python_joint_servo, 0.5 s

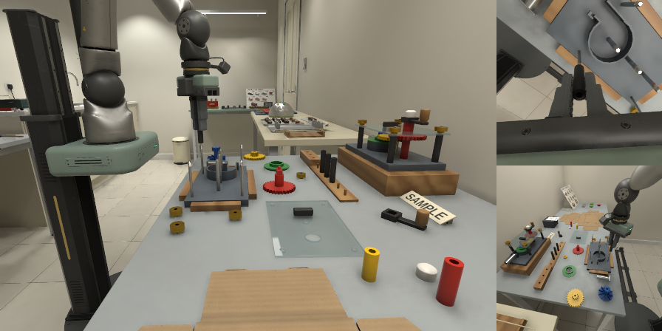R joints 44 9 14 129 -3 42 -73, 352 -185 947, 0 0 -100, 71 -71 0, 13. Torso joints 491. Base. Camera 441 -856 1029, 5 96 -28, 100 -5 -1
arm.servo_j([0.766, 0.153, 0.247, 2.259, -0.055, 0.735, -1.268])
arm.gripper.move(0.013)
torso.move(0.491)
base.move(0.000, 0.000, 0.000)

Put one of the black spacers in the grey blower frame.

arm.servo_j([0.762, 0.177, 0.244, 2.269, -0.065, 0.702, -1.259])
arm.gripper.move(0.000)
